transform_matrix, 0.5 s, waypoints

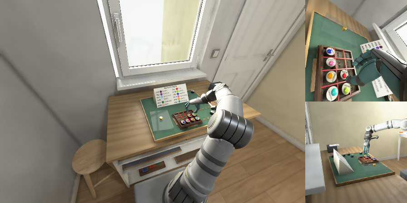R 419 -251 94, 2 2 -100, 69 72 3, 32, tips 13 17 104, 18 61 106, 4 62 105. Base. Camera 22 134 569, 75 -22 -63, -28 -96 0
matrix: -0.723 0.691 0.021 0.419 0.691 0.722 0.021 -0.251 0.000 0.029 -1.000 0.094; gripper: 0.032; thumb: 0.013 0.017 0.104; index: 0.018 0.061 0.106; middle: 0.004 0.062 0.105
base: 0.000 0.000 0.000

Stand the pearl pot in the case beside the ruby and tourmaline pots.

matrix: -0.723 0.691 0.020 0.419 0.691 0.722 0.022 -0.250 0.000 0.030 -1.000 0.095; thumb: 0.013 0.016 0.105
base: 0.000 -0.021 0.000
